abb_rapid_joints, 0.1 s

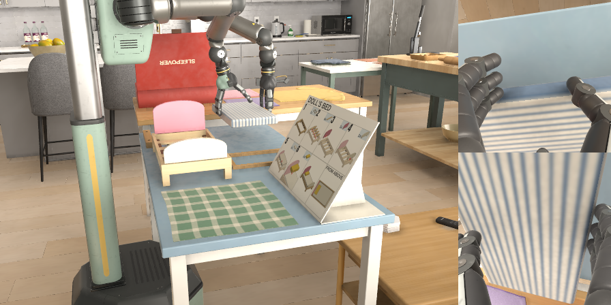R joints 95 -9 -115 88 -67 -11 10, 496 100 156, 28 -1 -96, -96 4 -28, 126, tips 0 -76 145, 23 74 147, 0 74 146, -23 74 146. L joints 92 3 -127 54 -59 22 -139, 655 91 134, 1 0 -100, -26 -96 0, 77, tips 0 48 145, 23 -46 147, 0 -46 147, -23 -47 146. Torso joints 789. Base. Camera -83 -1660 534, 28 91 -31, 95 -31 -3
T_ROB_R: MoveAbsJ [94.5,-9.4,-115.1,87.6,-67.2,-10.6,9.7], vmax, fine, tool0;
T_ROB_R: g_MoveTo 126.1;
T_ROB_R: Set_thumb [0.0,-75.6,145.0];
T_ROB_R: Set_index [23.0,74.5,146.6];
T_ROB_R: Set_middle [0.0,74.1,146.4];
T_ROB_R: Set_ring [-23.0,74.1,146.4];
T_ROB_L: MoveAbsJ [92.3,3.3,-126.9,54.2,-59.5,22.0,-138.9], vmax, fine, tool0;
T_ROB_L: g_MoveTo 77.0;
T_ROB_L: Set_thumb [0.0,48.3,144.6];
T_ROB_L: Set_index [23.0,-46.3,146.9];
T_ROB_L: Set_middle [0.0,-46.4,146.7];
T_ROB_L: Set_ring [-23.0,-46.6,146.5];
Set_torso [789.2];
Set_base [0.0,0.0,0.0];

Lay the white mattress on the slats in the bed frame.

T_ROB_R: MoveAbsJ [94.8,-7.2,-115.4,90.1,-67.1,-11.6,9.9], vmax, fine, tool0;
T_ROB_R: Set_thumb [0.0,-75.3,145.1];
T_ROB_R: Set_index [23.0,70.5,147.5];
T_ROB_R: Set_middle [0.0,71.6,147.5];
T_ROB_R: Set_ring [-23.0,71.4,147.4];
T_ROB_L: MoveAbsJ [92.0,1.7,-126.6,53.6,-59.8,22.1,-138.0], vmax, fine, tool0;
T_ROB_L: g_MoveTo 77.8;
T_ROB_L: Set_thumb [0.0,48.8,145.3];
T_ROB_L: Set_ring [-23.0,-46.6,146.4];
Set_base [0.1,0.0,0.0];
